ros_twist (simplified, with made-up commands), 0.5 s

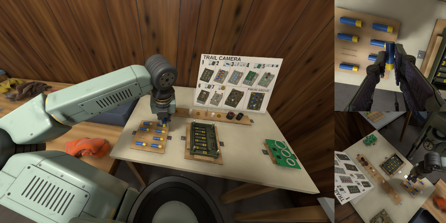R 543 70 110, 15 1 -99, 18 -98 2, 13. Base. Camera 236 12 489, 69 10 -71, 15 -99 0

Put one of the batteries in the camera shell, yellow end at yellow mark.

twist: {linear: {x: 0.061, y: -0.241, z: 0.004}, angular: {x: 0.46, y: -0.22, z: -2.06}}
gripper: {position: 0.008}
cmd_vel: {linear: {x: 0.000, y: 0.000}, angular: {z: 0.000}}
